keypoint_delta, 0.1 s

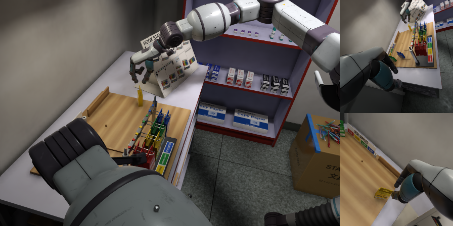R -89 625 1063, -6 100 -1, -100 -6 -1, 4, tips 21 40 153, 24 76 155, 9 54 93. L -137 504 375, 0 100 0, 34 0 -94, 11, tips 21 -36 153, 23 -81 155, 9 -54 93. Base. Camera 756, 5 60 80, 100 -8 0

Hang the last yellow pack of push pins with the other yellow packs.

R500503500494500499503500499t500502500i500499500m500500500 L500500500501500496498500505t500500500i500500500m500500500 B500500500
